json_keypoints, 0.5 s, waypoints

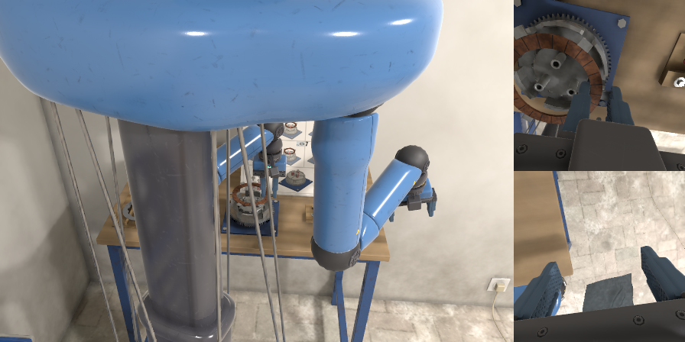R 475 -343 133, 35 -11 -93, 34 -91 23, 94. L 439 61 104, 1 -1 -100, 34 -94 1, 23. Base. Camera -590 -348 920, 76 33 -56, 41 -91 1
{"right": {"points": [433.9, -329.9, 244.8, 456.0, -291.2, 119.6, 494.7, -395.1, 146.3]}, "left": {"points": [438.2, 62.2, 223.6, 446.7, 41.1, 103.9, 432.1, 81.7, 103.4]}, "base": [0.0, 0.0, 0.000]}

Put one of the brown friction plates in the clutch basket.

{"right": {"points": [434.4, -330.6, 244.3, 456.5, -291.8, 119.2, 495.2, -395.7, 145.8]}, "left": {"points": [439.6, 61.8, 199.5, 444.1, 51.7, 79.5, 437.3, 70.5, 79.4]}, "base": [0.1, 0.0, 0.000]}
